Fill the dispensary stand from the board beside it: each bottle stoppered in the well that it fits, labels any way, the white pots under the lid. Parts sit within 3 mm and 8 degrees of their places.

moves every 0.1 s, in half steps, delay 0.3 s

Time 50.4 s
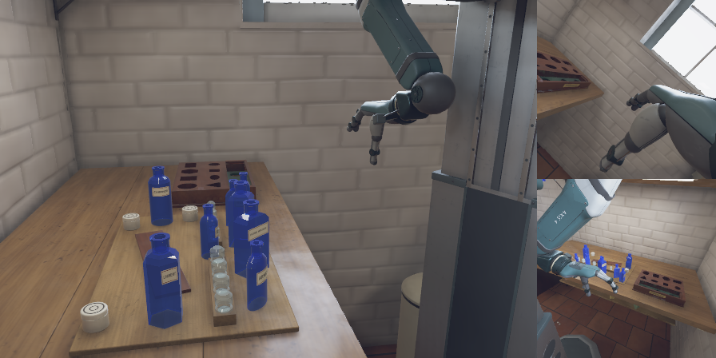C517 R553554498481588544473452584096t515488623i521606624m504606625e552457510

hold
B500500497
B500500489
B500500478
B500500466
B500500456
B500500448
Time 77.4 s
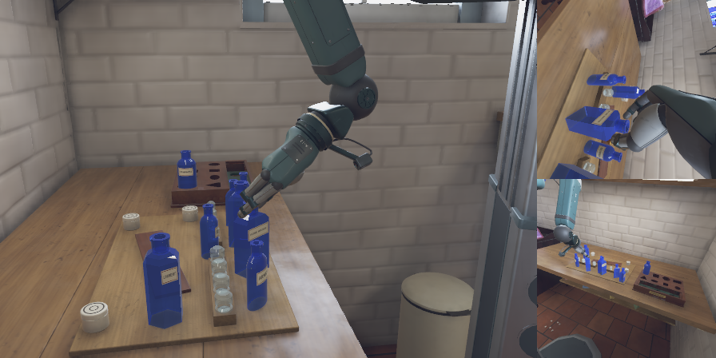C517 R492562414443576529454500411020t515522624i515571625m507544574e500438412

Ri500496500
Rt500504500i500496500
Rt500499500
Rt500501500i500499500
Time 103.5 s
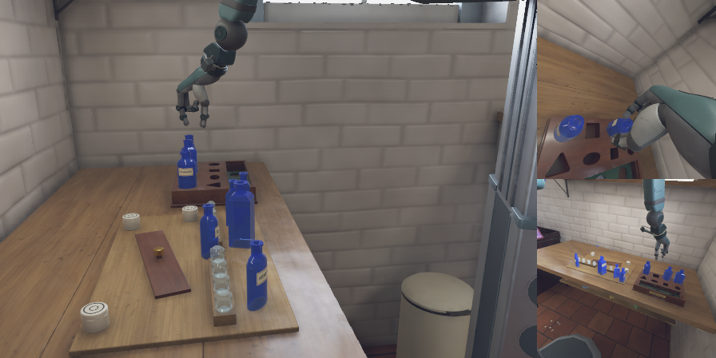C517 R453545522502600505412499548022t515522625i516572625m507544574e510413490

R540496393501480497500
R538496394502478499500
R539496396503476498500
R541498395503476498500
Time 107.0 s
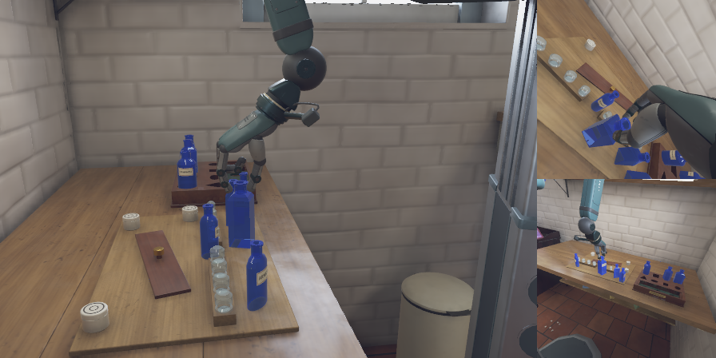C517 R486562442498599514402500481013t515528625i515568625m507544574e495423444

Rt501506498i501495498m500500497
Rt501507498
Rt500508498i500494499m500500497
Rm500500497
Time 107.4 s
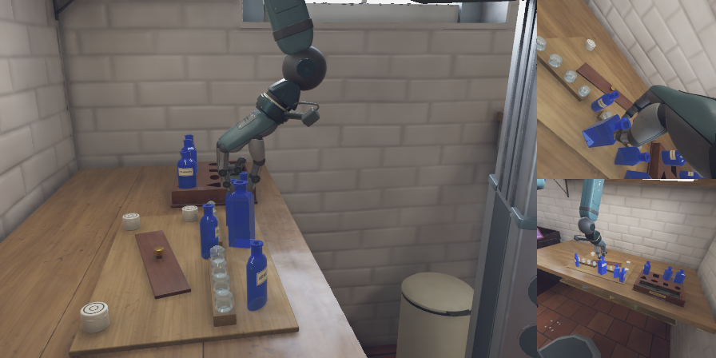C517 R486562442498599514402500481009t515530625i515564625m507544574e495423444

Rt500507499m500500497
R500498500m500500497
R500490500
R500476500
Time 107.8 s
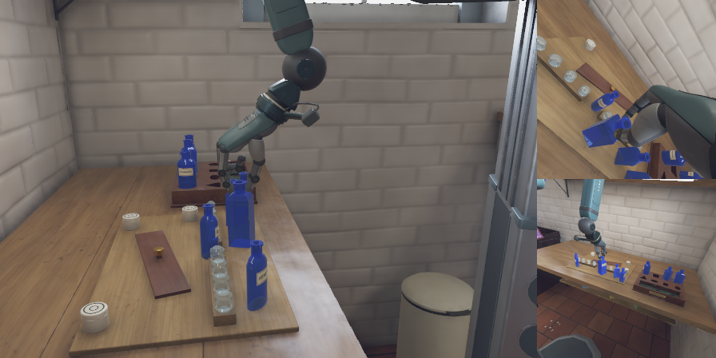C517 R486562442498599514402500481008t515531624i515565626m507544570e495423444

R499454503500502500500
R496432509498504501500
R491416520497510499500
R487410532494516499500
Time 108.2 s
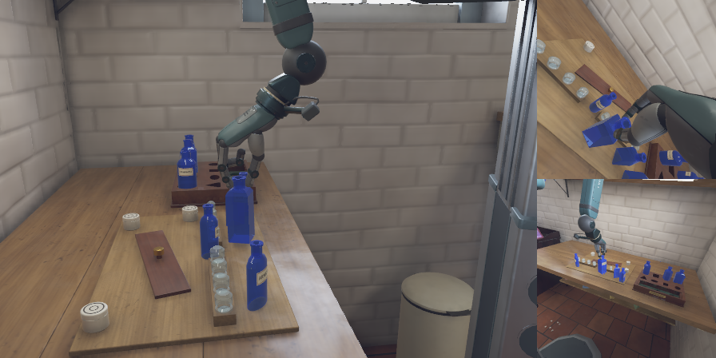C517 R486560442497599514402500481008t515531625i515565626m507544568e495421444

R482418547493524500500
R477430559490530499500
R473448566488534500500
R470462573488536500500
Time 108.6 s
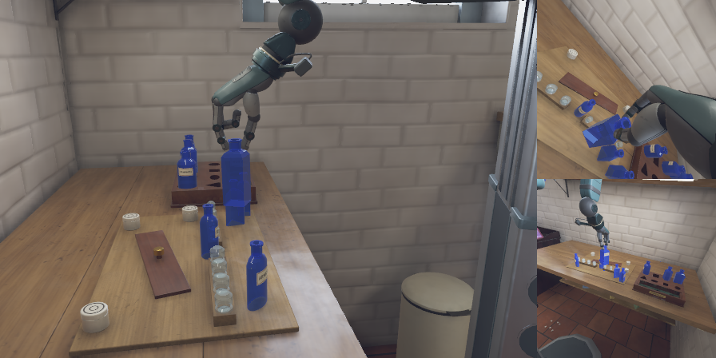C517 R483540447499599511400500490008t515531625i515565626m507544567e501403447

R470474577488536500500
R470480577489536502500
R469484580489536505500
R470486582489536505500
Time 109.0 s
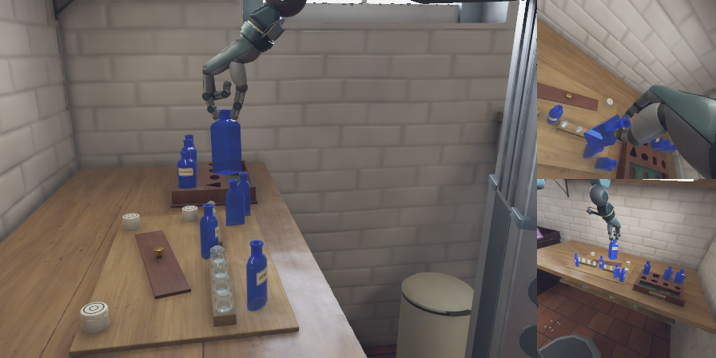C517 R477530460500600502401500516008t515531625i515565626m507544567e508390457

R470488584489536505500
R469486587488536507500
R467486588489536509500
R467486591489534509500
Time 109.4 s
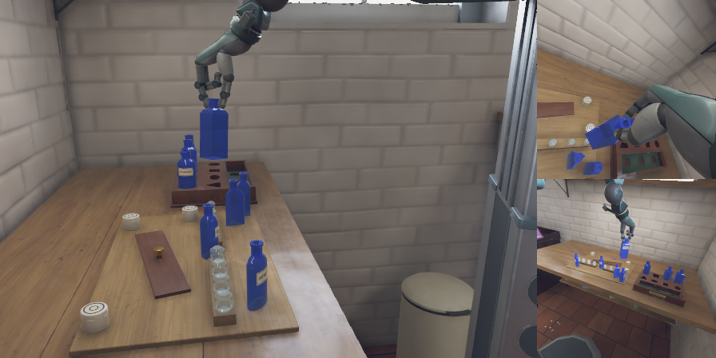C517 R471527475498600494408500539008t515531625i515565626m507544567e512388466

R466486594489534509500
R465488596488536512500
R466496598490534513500
R466508598491532512500
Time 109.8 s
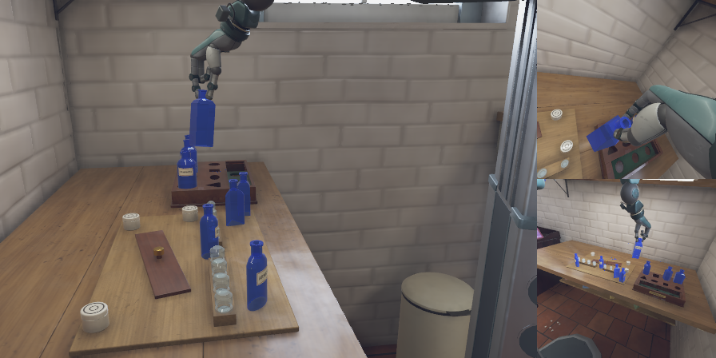C517 R463524495488598486424500564008t515531625i515565626m507544567e515388475

R468528590491528512500
R473548578493524511500
R480568559496518509500
R487582541497512507500
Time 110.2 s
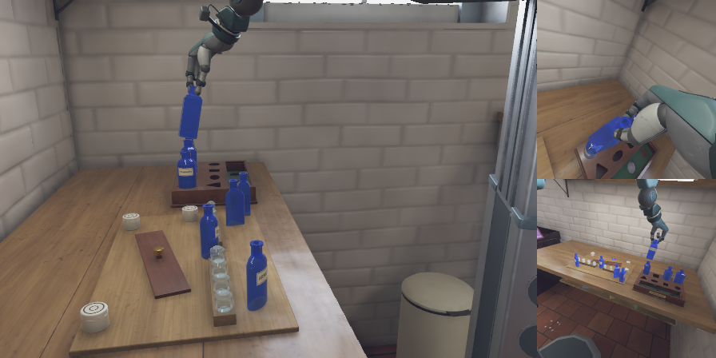C517 R455524513477596482440500580008t515531625i515565626m507544567e516393484

R493584523500506504500
R498576513
R502554503501502502500
R503530501
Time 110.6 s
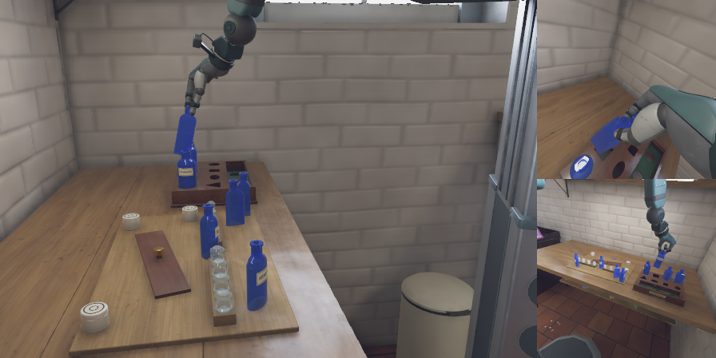C517 R450538526469593481452501588008t515531625i515565626m507544567e513409491

R502514499
hold
hold
hold
